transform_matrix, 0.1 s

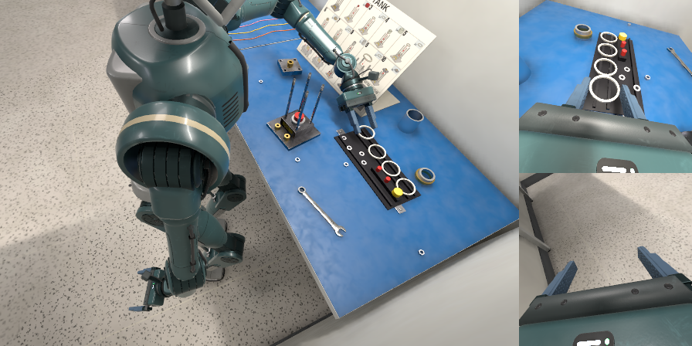R -183 -311 478, -82 -1 -57, -1 100 0, 110. L 545 116 942, 36 -81 -46, -91 -40 -1, 54. Base. Camera 165 -491 1568, 6 55 -84, 100 2 9
right matrix: -0.574 -0.012 -0.819 -0.183 -0.006 1.000 -0.010 -0.311 0.819 -0.001 -0.574 0.478; gripper: 0.110
left matrix: 0.179 -0.914 0.363 0.545 -0.429 -0.405 -0.807 0.116 0.885 -0.012 -0.465 0.942; gripper: 0.054
base: 0.000 0.000 0.000

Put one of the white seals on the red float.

left matrix: 0.121 -0.959 0.255 0.528 -0.449 -0.282 -0.848 0.118 0.885 -0.012 -0.465 0.978; gripper: 0.047
